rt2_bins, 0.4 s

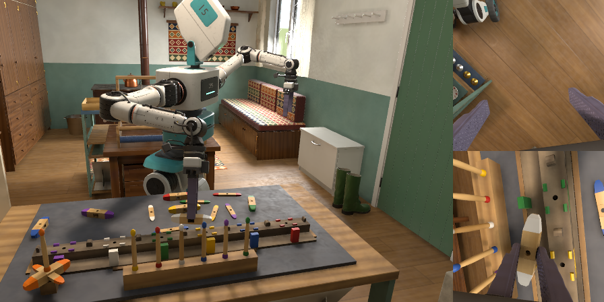R 366 -650 136, 13 -35 -93, -29 88 -37, 27. L 441 418 259, 0 0 -100, 0 100 0, 128. Base. Camera 758 -1472 630, -32 90 -31, 94 34 3

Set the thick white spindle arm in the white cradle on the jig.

0 128 128 128 128 129 127 255 128 128 128 128 128 128 0 128 128 88
